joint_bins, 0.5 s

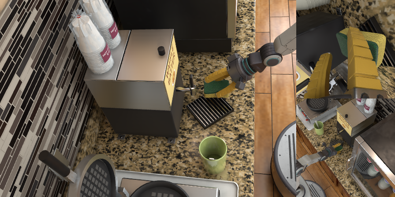R joints -9 15 122 -11 90, 577 84 94, 80 13 -58, -58 -10 -81, 61. Torso joints 387. Camera 477 854 1131, 27 -54 -80, -96 -18 -20

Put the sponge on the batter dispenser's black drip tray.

113 158 113 110 127 150 128
